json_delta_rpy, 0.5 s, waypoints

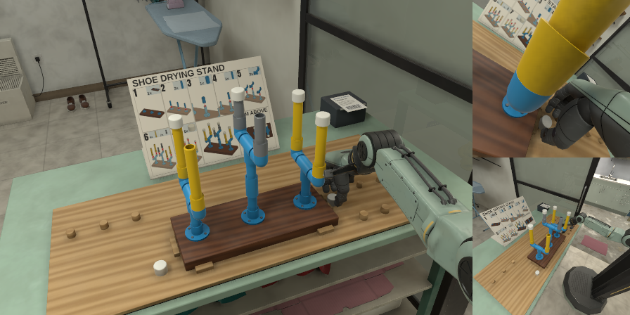R 520 -128 44, 8 -2 -100, 95 -31 8, 34, tips 19 29 148, 31 82 150, 8 83 150, -13 49 80. Base. Camera -80 436 695, 75 -37 -55, -47 -88 -6

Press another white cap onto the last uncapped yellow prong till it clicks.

{"arm": {"position": {"x": 0.3, "y": -0.4, "z": -11.6}, "rotation": {"roll": -0.3, "pitch": -0.1, "yaw": 0.0}, "grip": 0.05, "thumb": {"thumb_x": 1.9, "thumb_y": 21.0, "thumb_z": -4.9}, "index": {"index_x": -1.4, "index_y": -13.8, "index_z": -2.8}, "middle": {"middle_x": 0.1, "middle_y": -12.2, "middle_z": -3.0}, "ring": {"ring_x": 0.0, "ring_y": 0.0, "ring_z": -2.5}}, "base": {"forward": 0.1, "left": 0.0, "turn_left": 0.0}}
